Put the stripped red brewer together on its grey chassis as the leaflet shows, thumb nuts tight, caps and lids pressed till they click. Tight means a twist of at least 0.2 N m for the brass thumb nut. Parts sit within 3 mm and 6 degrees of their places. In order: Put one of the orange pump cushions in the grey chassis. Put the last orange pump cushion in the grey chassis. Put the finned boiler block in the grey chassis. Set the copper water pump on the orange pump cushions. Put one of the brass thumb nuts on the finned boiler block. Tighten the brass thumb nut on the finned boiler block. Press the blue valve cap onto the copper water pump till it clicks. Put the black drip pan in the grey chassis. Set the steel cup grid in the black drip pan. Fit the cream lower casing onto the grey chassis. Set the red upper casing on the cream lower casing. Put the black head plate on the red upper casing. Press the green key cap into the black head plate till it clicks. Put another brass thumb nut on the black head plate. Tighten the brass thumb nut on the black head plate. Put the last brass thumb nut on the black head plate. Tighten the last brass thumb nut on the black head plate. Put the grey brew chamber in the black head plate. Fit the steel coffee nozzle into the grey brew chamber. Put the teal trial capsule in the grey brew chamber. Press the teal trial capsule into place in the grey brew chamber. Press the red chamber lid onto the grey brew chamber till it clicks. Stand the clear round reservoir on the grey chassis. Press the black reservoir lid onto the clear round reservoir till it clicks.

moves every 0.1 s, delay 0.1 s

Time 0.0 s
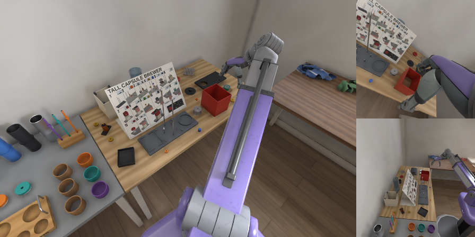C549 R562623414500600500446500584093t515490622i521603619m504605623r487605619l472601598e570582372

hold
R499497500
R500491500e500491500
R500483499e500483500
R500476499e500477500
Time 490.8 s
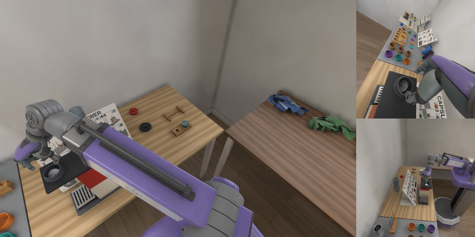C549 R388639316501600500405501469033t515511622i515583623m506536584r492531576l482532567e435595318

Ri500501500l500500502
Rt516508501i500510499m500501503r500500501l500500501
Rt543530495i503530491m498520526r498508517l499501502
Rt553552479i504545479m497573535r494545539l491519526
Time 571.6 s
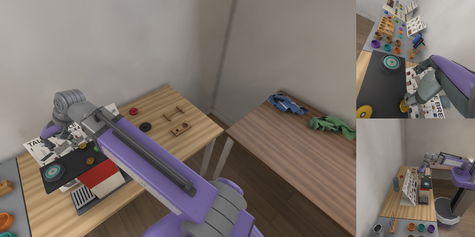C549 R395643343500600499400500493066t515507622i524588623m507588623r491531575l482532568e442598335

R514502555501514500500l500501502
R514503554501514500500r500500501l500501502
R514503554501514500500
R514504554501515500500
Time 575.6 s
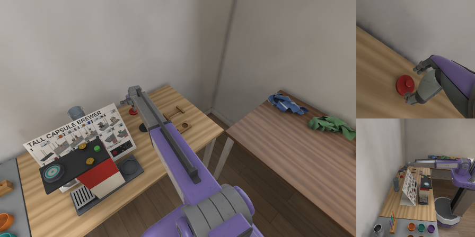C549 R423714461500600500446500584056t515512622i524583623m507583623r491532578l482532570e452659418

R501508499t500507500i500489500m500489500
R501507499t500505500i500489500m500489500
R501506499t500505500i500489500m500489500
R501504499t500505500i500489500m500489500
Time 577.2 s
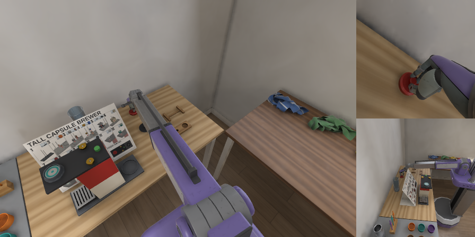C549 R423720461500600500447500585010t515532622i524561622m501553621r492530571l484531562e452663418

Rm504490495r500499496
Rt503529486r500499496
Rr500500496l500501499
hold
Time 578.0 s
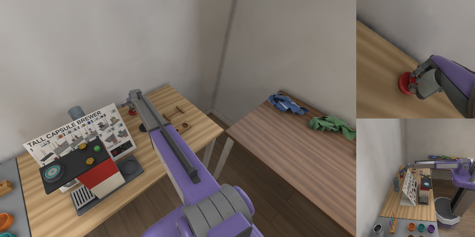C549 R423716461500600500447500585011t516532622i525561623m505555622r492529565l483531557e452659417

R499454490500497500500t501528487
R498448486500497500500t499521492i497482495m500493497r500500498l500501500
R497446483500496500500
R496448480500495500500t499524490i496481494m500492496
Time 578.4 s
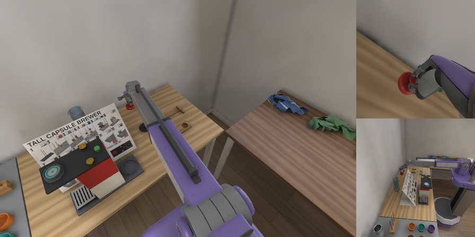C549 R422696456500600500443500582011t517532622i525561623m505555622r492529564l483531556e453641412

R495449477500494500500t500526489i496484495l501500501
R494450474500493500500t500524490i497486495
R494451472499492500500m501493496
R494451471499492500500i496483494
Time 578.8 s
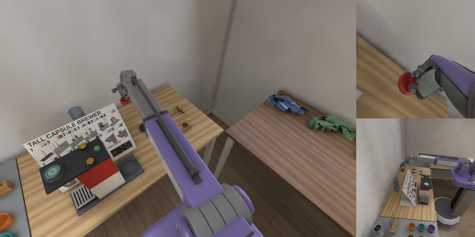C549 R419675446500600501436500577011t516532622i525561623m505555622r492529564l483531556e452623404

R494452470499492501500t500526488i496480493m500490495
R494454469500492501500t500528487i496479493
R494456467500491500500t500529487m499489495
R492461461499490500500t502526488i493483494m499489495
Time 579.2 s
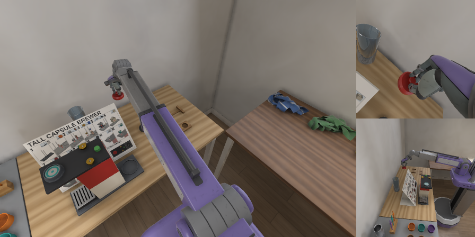C549 R417655433500600501427499569010t513532622i528558622m506557623r492529564l483531556e452606394

R490468455499489500500t505519492i493489496m500492496
R489477451499487500500t507514495i494491497m501493497
R489485448499486500500t506510497i496493498m501495498
R489490447499486500500t504513496i497489497m500494498
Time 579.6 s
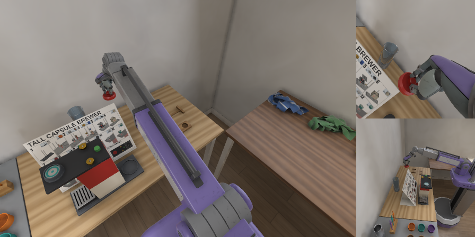C549 R412644417500600501418500557012t513531622i525560622m506557623r492529564l483531556e451599383

R488491446499486500500t503521492i497484495m500492496
R488491445499485500500t503526489i497482494m500491495
R488492445499485500500t503527489
R488492445499485500500t503526489m499492496
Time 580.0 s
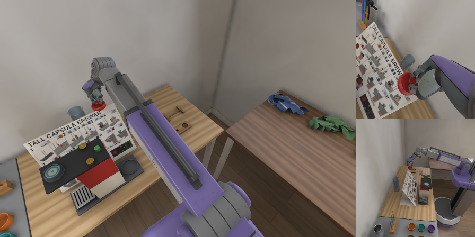C549 R406640391500600500407500536012t515531622i525560622m507555622r492529564l483531556e449595364

R488492446499486501500t503525490m499493497
R488493446499486501500t503523491i495484495
R488493447499486500500t504521492i496485495m500493497
R488493445499485500500i497486496m500494497
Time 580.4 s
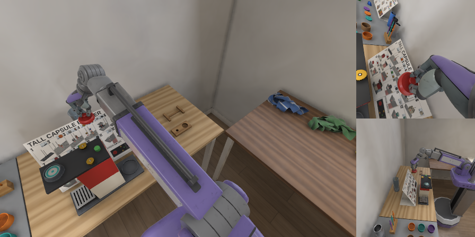C549 R401637368500600500401500516012t514531622i524560622m506556622r492529564l483531556e446593348

R488494446499485500500t504523491i497485495m500493497
R488496446499486500500m500494497
R488497446499486500500t504521492
R488499446499486501500t504522492i497484495
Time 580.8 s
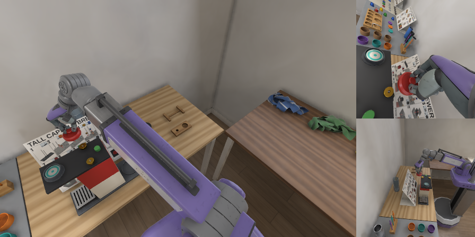C549 R396635348501600501400501498012t514531622i524560622m506556622r492529564l483531556e443592338

R488500446499485501500t504525490i497483494m500492496
R489503449499486500500i496482494
R490506455499488500500m499493497
R493512469499492500500t503524490i496483494m499494497
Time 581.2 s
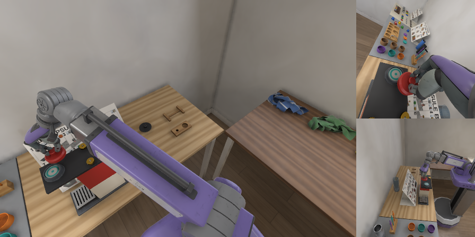C549 R391635326500600501403500477012t515531622i524560622m507556622r492529564l483531556e438592324

R496515482499495500500
R499510493t504527488i497481493m500492496
Rt503525490i498482494m500493497
R501500500t502521492i498484495m500495498
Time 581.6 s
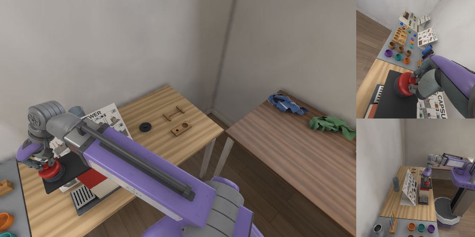C549 R388640317501600500405501469012t515531622i522561622m506555622r492529564l483531556e435596318

Rt502522492i498483495
hold
Rt502521492
hold
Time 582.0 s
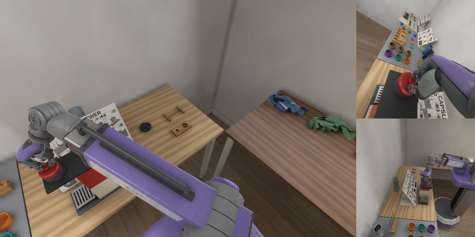C549 R388641317500600500405500469012t515530622i524560622m506555622r492529564l483531556e435597318

R502499501t502520493i497486496m500497499
Rt502519493i497487496
hold
Rt503518494i498488497
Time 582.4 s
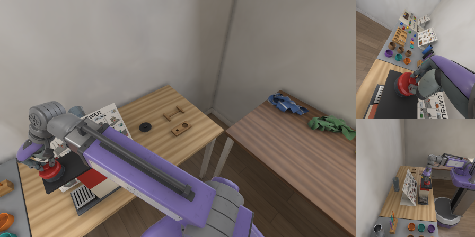C549 R388641317500600500405500469012t514530622i524560622m506556622r492529564l483531556e436597318

hold
R501500500
R500502501500500501500m500497499
R500504501
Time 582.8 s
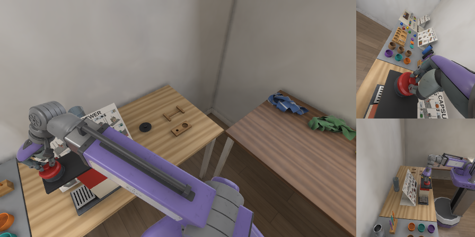C549 R388641317500600500405500469012t514530622i524559622m506556623r492529564l483531556e436597318

R501504500t503517494
R501503500i497489497m500498499
R501503500t503516495
R501503500
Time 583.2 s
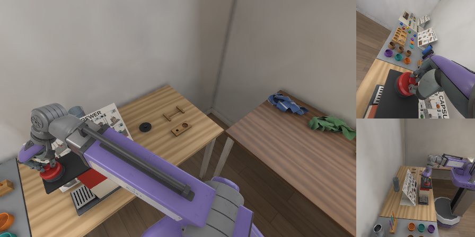C549 R388643317500600500405500469012t514530622i524560622m506556623r492529564l483531556e436599318

R502503500t503518494m500497499
R502502500t503519493i498488496m500497498
hold
R501500500i497487496
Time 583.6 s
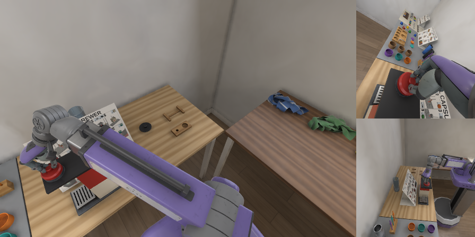C549 R388644317500600500405500469012t515531622i524560622m506556622r492529564l483531556e436600318

Rt503521492i497484495m500494498
Rt504522492
hold
hold
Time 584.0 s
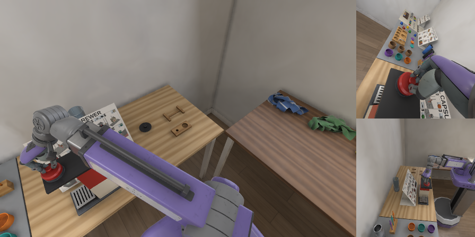C549 R388644317500600500405500469012t515531622i524560622m506556622r492529564l483531556e436600318

R501502501t503520492m500495497
R501505501t503519493i496485495m500496498
R501506500
R501506500t503522492i496483495m500495498
R501506500t504529487i498485495m499488493
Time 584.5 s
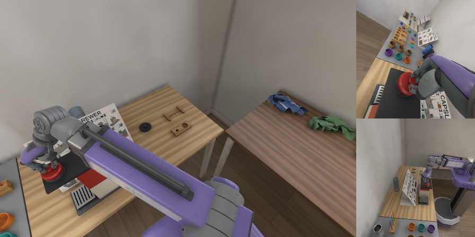C549 R388645317500600500405500469012t514531622i523560622m506556622r492529564l483531556e435600318

Rt505531486i497483495m499486493
R501504501
R501501500t504530486m499487493
R501499500
R501498500t504529487i498485495m499488494
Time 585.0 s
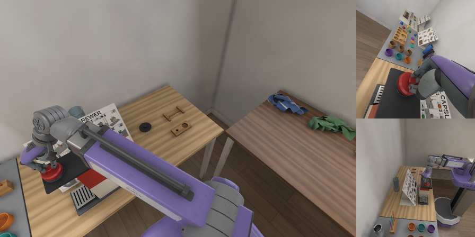C549 R388645317500600500405500469011t514531622i523560622m506555622r492529564l483531556e435600318

R501496501t503525489i498487496m499491495
R502496501t503520492i499490497m499493496
Rt502519493m499493497
Ri498491497m500494497
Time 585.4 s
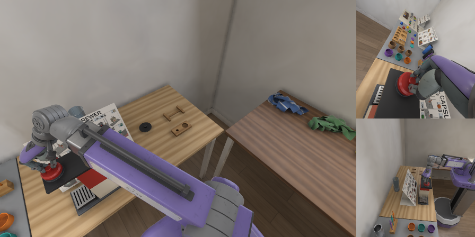C549 R388644317500600500405500469012t514531622i524560622m506555622r492529564l483531556e436600318

R501498500
Rt502517494
Rt502520492i497487496m500491495
Rt503521492
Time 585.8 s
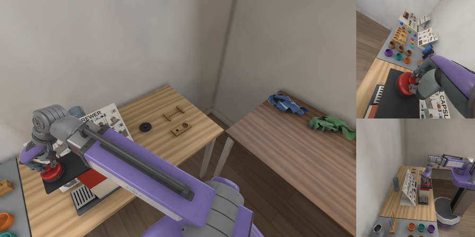C549 R388644317500600500405500469012t515531622i524561622m506556622r492529564l483531556e436599318

Rt502517495i498490498m499493497
R501501500t500506498i500497499m499498499r500500499
R501502500t499500500i500500499m500501500r500500499l500500499
R501501500t499499500i500501500r499500500l499500500
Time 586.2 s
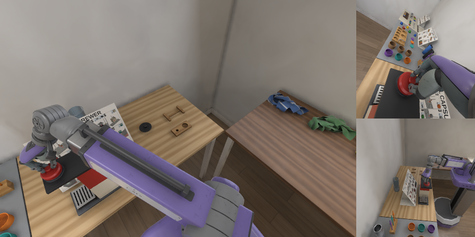C549 R388644317500600500405500469013t515531622i525562623m506556622r493529564l483531556e436600318

R501500500m500501500r499500500l500500501
Rt500499500i500501500m500501500r500500501l501500501
R502499500t500497499i500504500m500503500r501500500l501500500
R502496500t500494499i500507500m500510500r500500503l500500502
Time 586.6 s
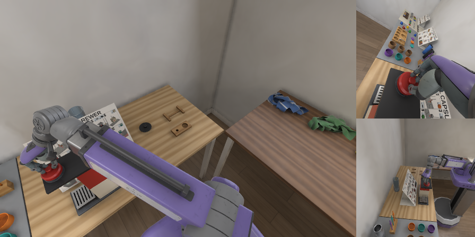C549 R388645317500600500405500469017t515529622i525563623m506558622r492529565l483531556e436600318

R501493501t500492500i500511500m500517500r499501507l500499506
R500487504501501500500t500491500i499512500m500516500r499501505l500500509
R498483510501503500500t500491500i499512500m500512500r500500503l500501510
R494490525500507500500t500490500i499512500m500510500r500501503
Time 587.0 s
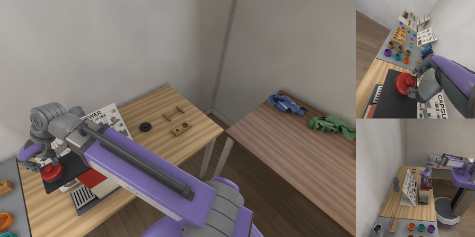C549 R388640319500600501404500471044t515518622i524578623m506577622r492529572l483531564e435596319

R489500540500511500500t500489501i500511500m500510501r500501503l500501506
R486506550500514499500t500489500i500511499m500511500r499501503
R486507552500515499500t500489500i500510498m500511500r499501503
R486507553500515500500t500489500i500510498m500511500l500501502
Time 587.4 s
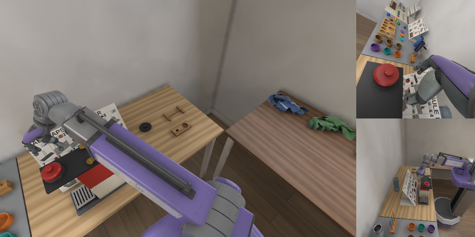C549 R383641335501600500401501487068t515506622i524591622m506589623r492531576l482532569e431596328

R486506552501515500500t500489500i500510497m500511500
R486506552501516499500t500489500i500508498m500511500
R486507552501516499500
R486507553501516500500
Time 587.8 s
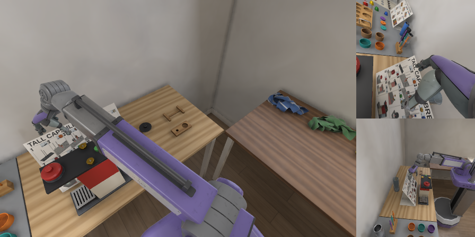C549 R376645360503600499401503512093t514491622i524603619m506604623r491531578l481532570e423598347

R485507553501515500500
R486507552500515500500
R486508553500515500500
R486510551501515500500
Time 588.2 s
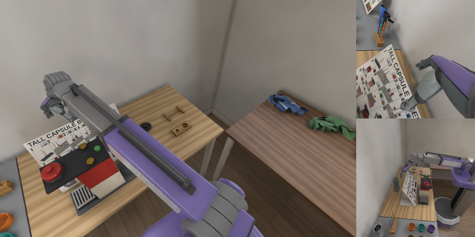C549 R369648382503600498406504533093t514490622i524604619m506605623r491531578l481532570e415601362

R486513552501515500500
R486519548501515500500
R488524546501514500500
R490528541501512500500
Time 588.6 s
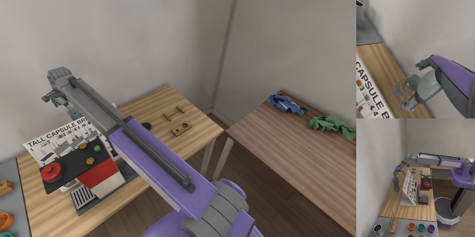C549 R363655401503600497414504550093t514490622i524604619m506605623r491531578l481532570e408605373

R492529534500510500500
R495527521500506500500
R498521510501503500500
R501512503
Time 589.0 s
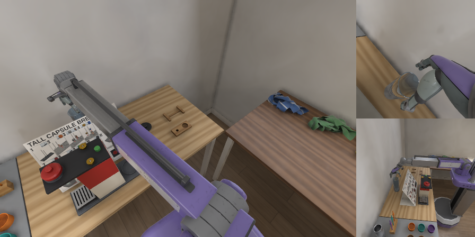C549 R360667413504600496420505560093t514490622i524604619m506605623r491531578l481532570e402615384

hold
hold
hold
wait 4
R503508500
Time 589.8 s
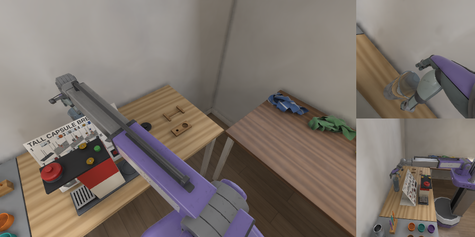C549 R360669414504600497421505561093t514490622i524604619m506605623r491531578l481532570e401618384

R504515501500501500500
R503511501
R502503500
hold
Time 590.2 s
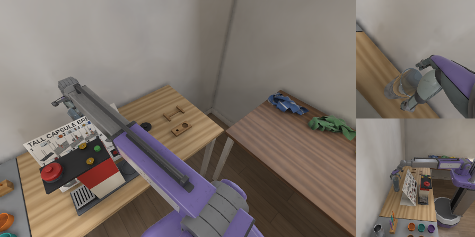C549 R360673414504600497421505561093t514490622i524604619m506605623r491531578l481532570e402622384

hold
R502504500t501502500i500499501m500498500
R502509500t501505500i500496501m500495500
R502508500m500495500
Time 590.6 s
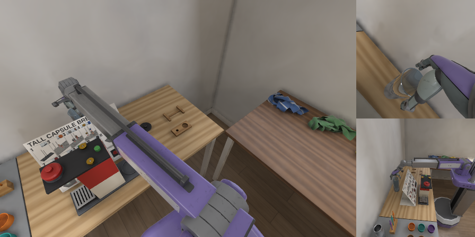C549 R361675414504600497421505561093t515492622i524603619m506604623r491531578l481532570e402624384

R502505500t500505500m500495500
Rt500505500m500495500
Rt500505500i500499501m500495500
Rt500505500i500496502m500495500
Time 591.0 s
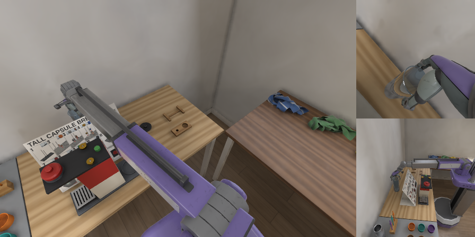C549 R361678414504600497421505561085t515498622i524600620m506597623r491531578l481532570e402625384

Rt500505500i500500501m500495500
Rt499504500m500495500
Rt499500500i500499500m500499500
Rt500512500i500493502m500493500r500499498l501500499
Rt501527498i499486503m500485499r500499496l502499496
